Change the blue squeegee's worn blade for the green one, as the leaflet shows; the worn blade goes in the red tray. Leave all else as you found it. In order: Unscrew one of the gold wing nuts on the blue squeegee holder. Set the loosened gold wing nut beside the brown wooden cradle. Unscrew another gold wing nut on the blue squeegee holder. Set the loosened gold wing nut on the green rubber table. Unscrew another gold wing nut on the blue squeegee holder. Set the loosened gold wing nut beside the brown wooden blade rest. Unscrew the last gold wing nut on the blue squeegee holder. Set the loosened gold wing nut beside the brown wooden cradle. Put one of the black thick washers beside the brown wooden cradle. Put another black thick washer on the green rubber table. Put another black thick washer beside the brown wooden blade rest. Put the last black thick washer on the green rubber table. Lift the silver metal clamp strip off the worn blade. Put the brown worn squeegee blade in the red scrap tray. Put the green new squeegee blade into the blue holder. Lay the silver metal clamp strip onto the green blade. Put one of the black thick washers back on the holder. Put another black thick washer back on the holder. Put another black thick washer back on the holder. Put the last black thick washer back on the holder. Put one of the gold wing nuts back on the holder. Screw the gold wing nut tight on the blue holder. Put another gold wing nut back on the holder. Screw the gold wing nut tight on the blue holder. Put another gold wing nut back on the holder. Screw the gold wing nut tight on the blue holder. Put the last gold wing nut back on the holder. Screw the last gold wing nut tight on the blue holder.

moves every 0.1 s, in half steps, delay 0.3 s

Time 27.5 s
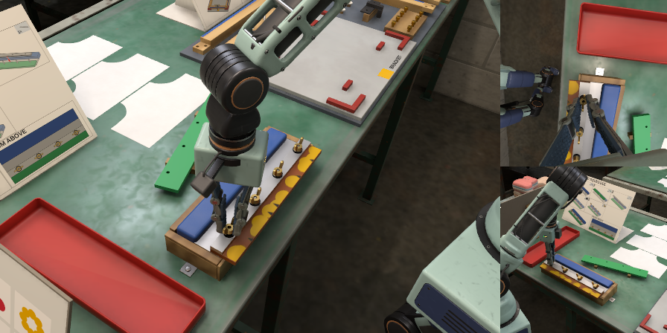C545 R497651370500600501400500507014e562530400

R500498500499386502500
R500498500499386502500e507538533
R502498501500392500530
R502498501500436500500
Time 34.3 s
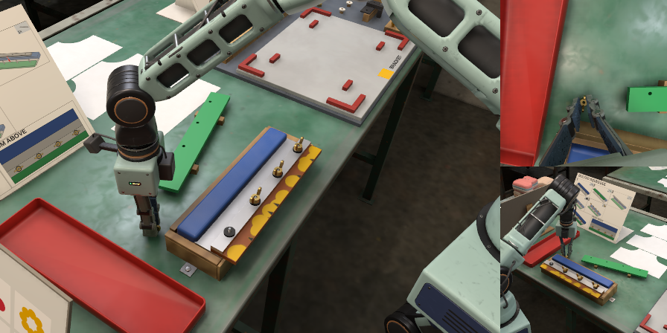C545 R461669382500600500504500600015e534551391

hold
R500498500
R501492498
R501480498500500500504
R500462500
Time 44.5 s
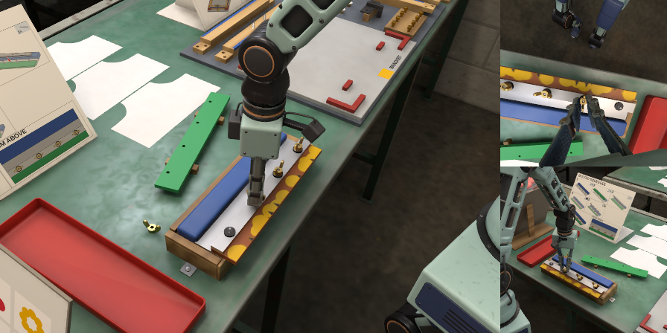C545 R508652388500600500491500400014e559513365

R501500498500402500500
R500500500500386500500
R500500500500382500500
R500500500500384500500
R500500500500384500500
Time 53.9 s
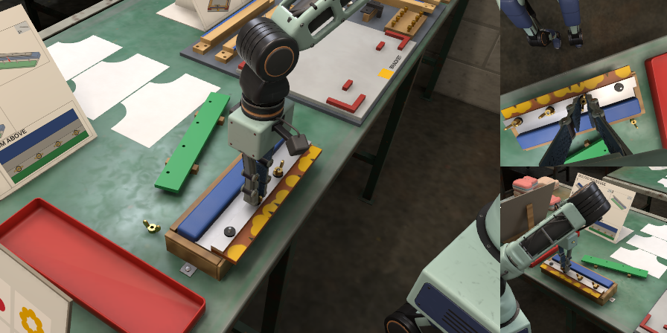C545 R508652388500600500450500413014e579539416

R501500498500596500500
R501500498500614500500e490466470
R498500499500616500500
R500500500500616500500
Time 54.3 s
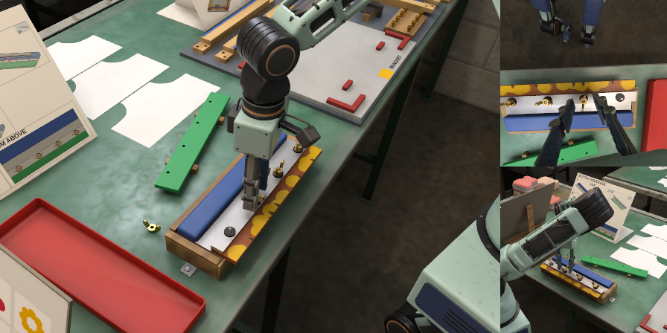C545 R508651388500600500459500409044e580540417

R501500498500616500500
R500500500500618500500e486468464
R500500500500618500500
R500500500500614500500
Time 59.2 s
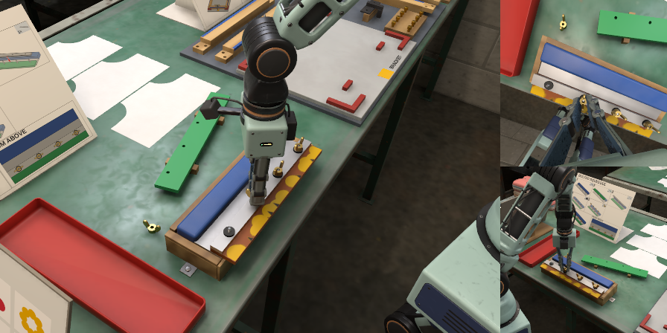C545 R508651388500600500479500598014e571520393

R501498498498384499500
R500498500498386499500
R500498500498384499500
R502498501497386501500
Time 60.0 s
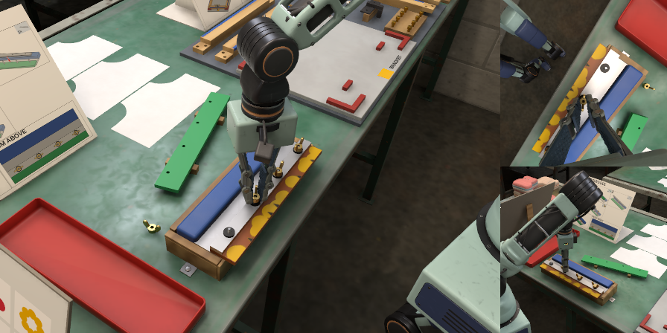C545 R508651388500600500408500462014e578533411

R500498500500436500500
R500498500498492499500
R500500500500546500500
R501502498500586500500
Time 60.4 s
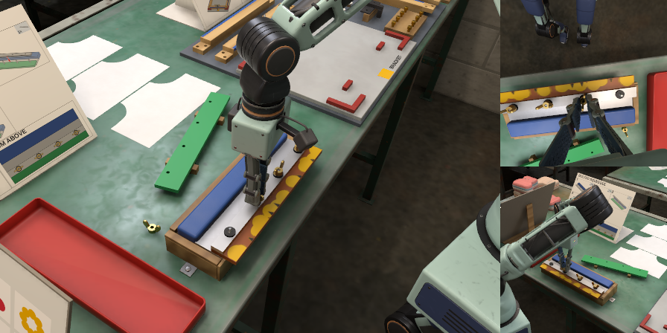C545 R508651388500600501468501405017e580541418

R501500498500604500500
R500500500500604500500e491468473
R502500501500602500500
R500500500500606500500
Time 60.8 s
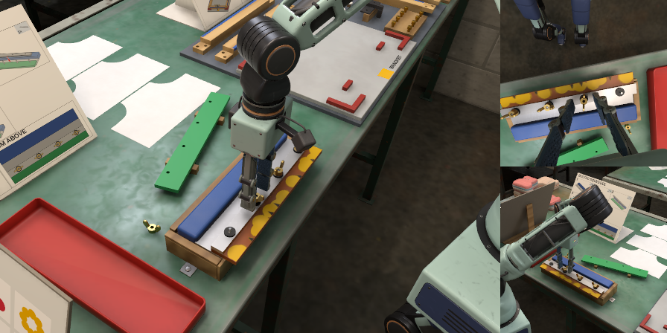C545 R508651388500600500444500417044e579539416

R498500499500606500500
R500500500500604500500e487472467
R502500501500604500500
R501500498500604500500
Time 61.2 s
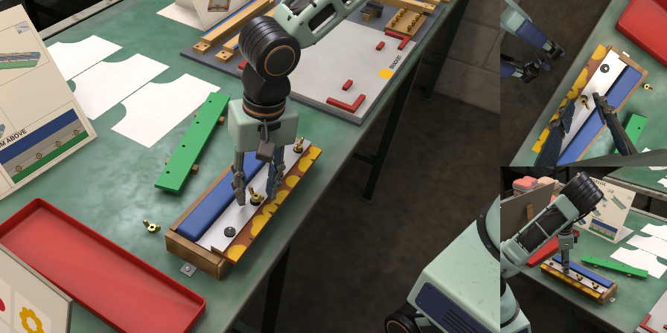C545 R508651388500600500402500481044e577531409

R498498499501604498500
R500498500499604497500
R500500500500606500500e489482468
R500500500500602500460
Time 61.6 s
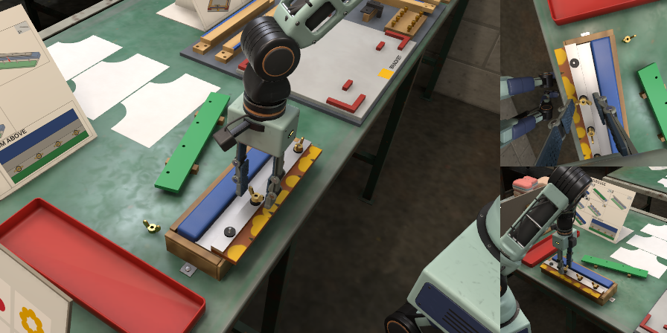C545 R508651388499600500418499558044e574524401

R502500501500594500460
R500500500500576500460
R500500500500508500467
R500500500500438500500
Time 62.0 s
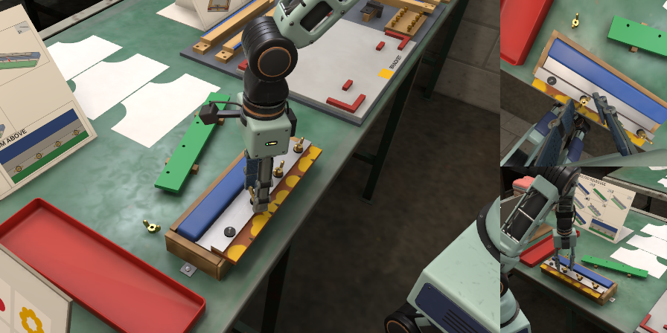C545 R508651388500600500483500599042e571520394

R500500500500406500500
R500500500500400500500e514520540
R500500500500398500500
R500500500500402500500
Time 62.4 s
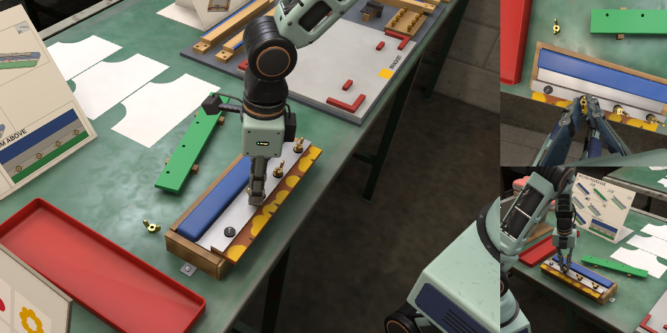C545 R508651388500600500492500600014e571519392

R499500502499402502500
R499500502499400502500e519528540
R499498502500400500500
R499498502500402500500
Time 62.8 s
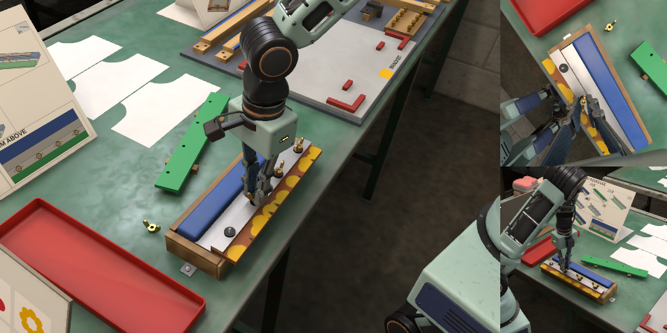C545 R508651387500600500426500567014e573524400

R500498500500402500500
R500500500500408500500e512532535
R500500500500444500500
R500498500498482499500
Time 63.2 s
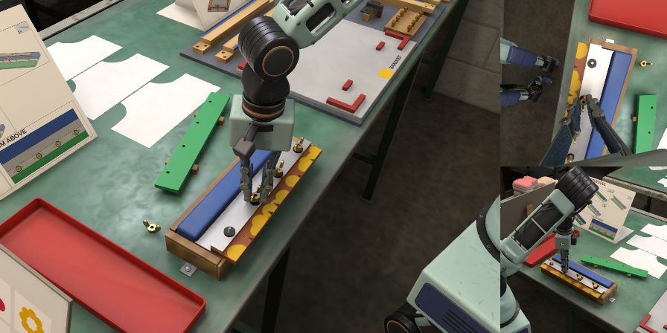C545 R508651388500600500400500499014e577530408

hold
hold
hold
hold
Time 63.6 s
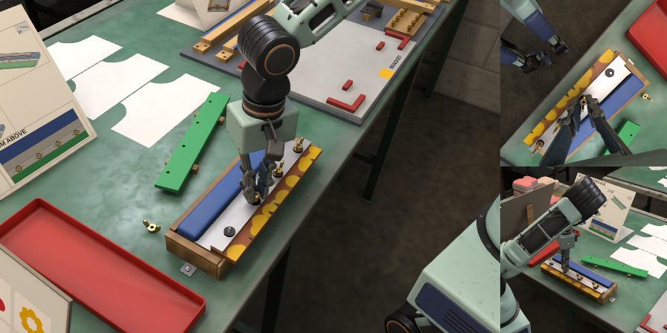C545 R508651388500600500410500456014e578534412

R500494500
R498486499500502500500
R485474500500516500500
R468468500500534500500
R440476500500562500500
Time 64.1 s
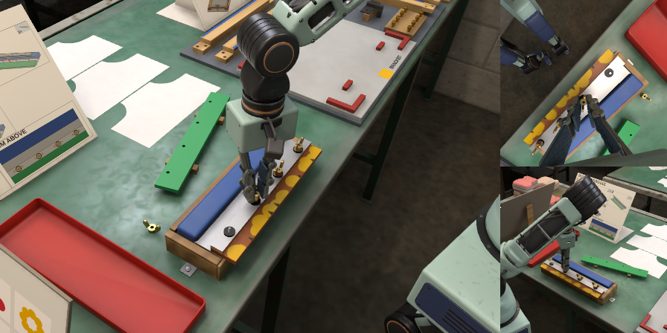C545 R508650388500600500410500456014e579534412

R416488501500588500500
R403496501502600501500e422512469
R403500501502602501500
R403500501502602501500
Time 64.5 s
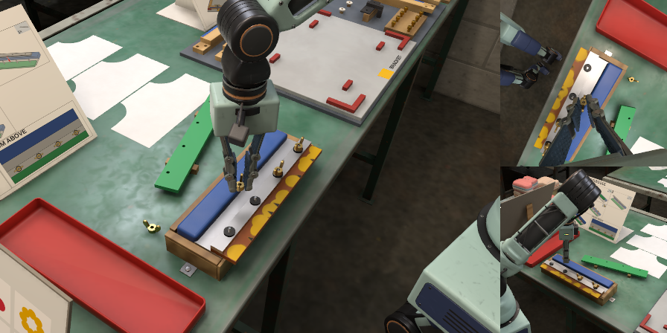C545 R501644388500600500402500482014e575532409

R402500503502602501500
R400500502502602501500
R405504501501600503500e430538464
R411524502501596503500
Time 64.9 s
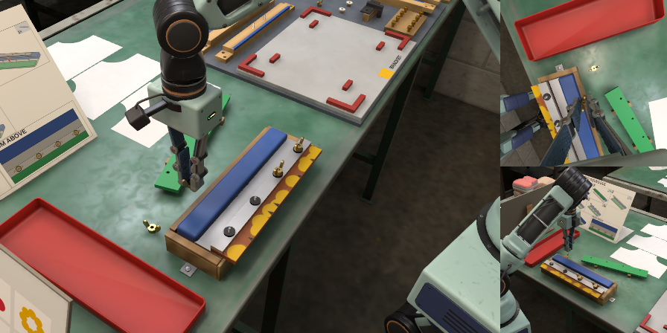C545 R477644388501600500423501564014e557535401

R419550503502584501500
R448580501502552501500
R480598501501522503500
R497588501
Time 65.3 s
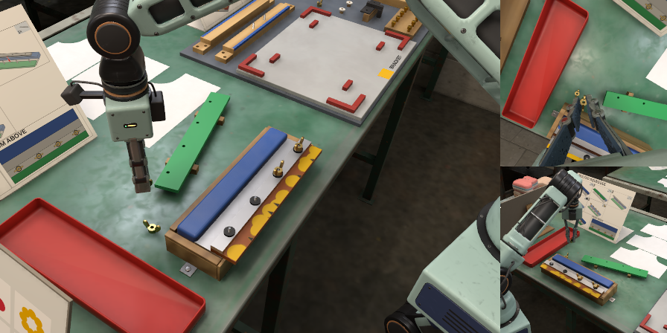C545 R456647388501600499486501599014e540545393

R502562501501500503500
R502536501
R500518500
hold
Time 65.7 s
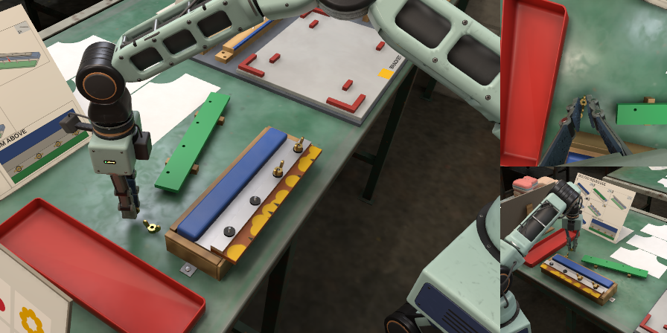C545 R452666388500600500503500600014e531557390

hold
hold
hold
hold
R501502503
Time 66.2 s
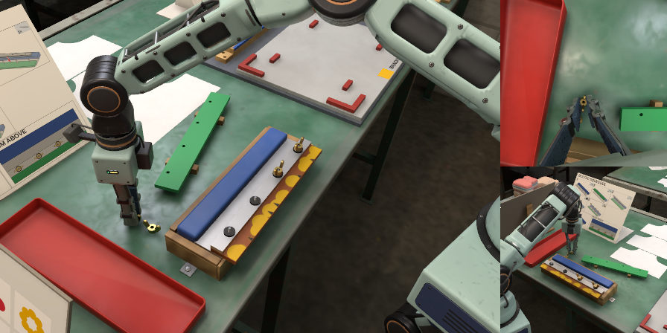C545 R452669388500600500503500600014e530559390

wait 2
R502502501500502500522
hold
R500500500500500500500
hold
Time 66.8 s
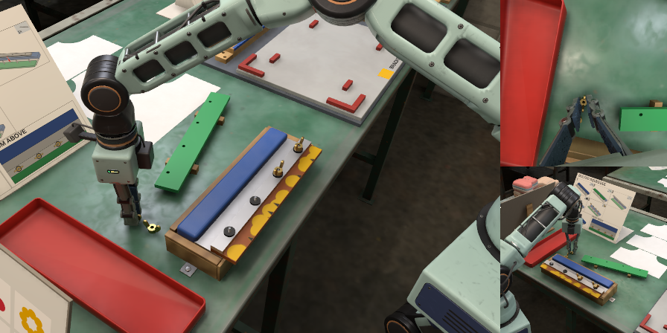C545 R452669388500600500503500600014e530559390

hold
hold
R500496500
R500490500
R500474500500500500504
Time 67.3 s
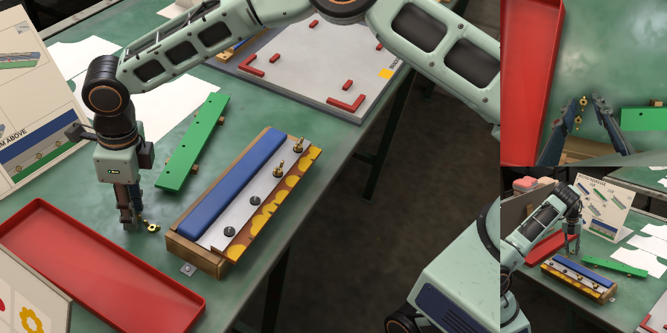C545 R452669388500600500504500600036e530559390

R500454500e511480504
R504432501500502500500
R509410504500508500500
R533410509500530500500
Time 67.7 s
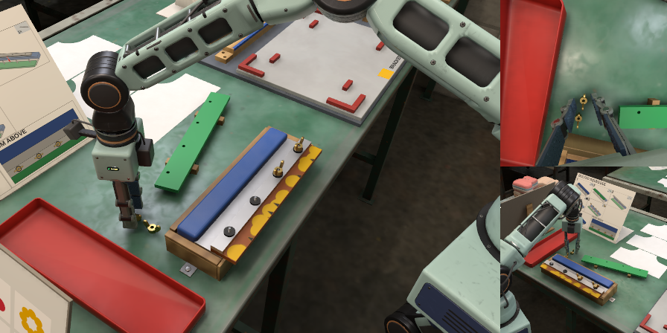C545 R452668388500600500504500600036e531558390

R569432516499562497500
R599462526499586497500
R609488528498598499500
R616498528499604497500e571428489
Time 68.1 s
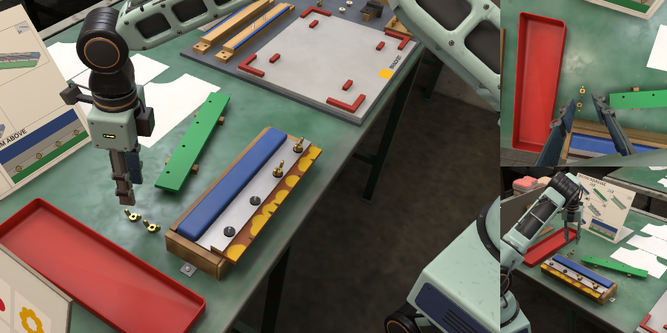C545 R455649389499600500514500599040e537546390

R616500528499602497500e567438483
R614500527499600497500e561442475
R618500529499604497500e557446469
R615500530499604497500e553454469
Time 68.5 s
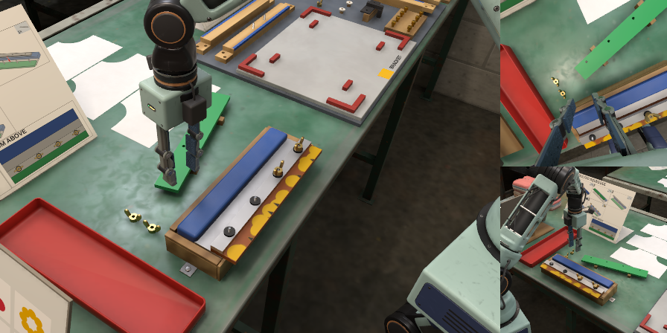C545 R478644395499600500576501565040e553528388

R608502527499598497500e548462470
R594504524499584497500e537472476
R569506516501560498500e526484484
R539508509501536498500
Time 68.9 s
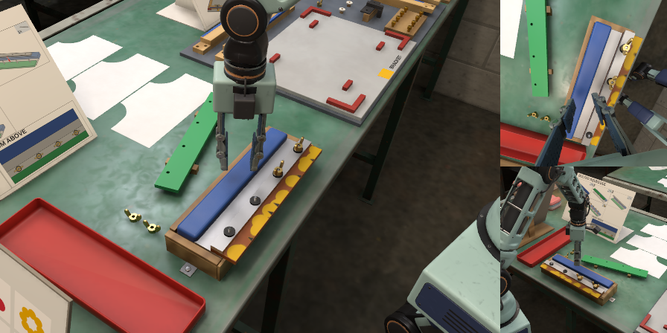C545 R504644402499600500600501493040e567516382

R516504504
hold
R500500500501500498500
hold
